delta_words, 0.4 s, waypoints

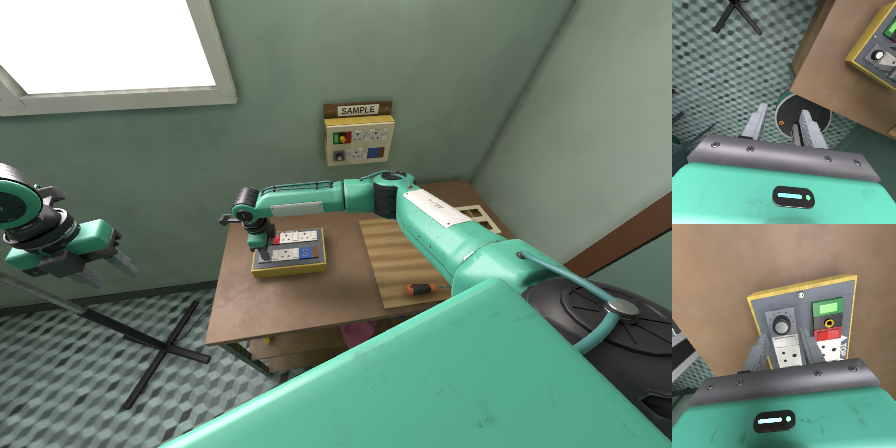R -226 617 424, 0 100 0, -11 0 99, 46. L -432 396 211, 0 100 -1, 92 0 40, 48. Base. Head -24 49. Camera 712, 0 75 66, 100 0 0

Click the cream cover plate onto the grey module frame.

R right 157 up 11 away 41 tipaway 0 open 1 L right 1 tipaway 0 B500500500 E501500
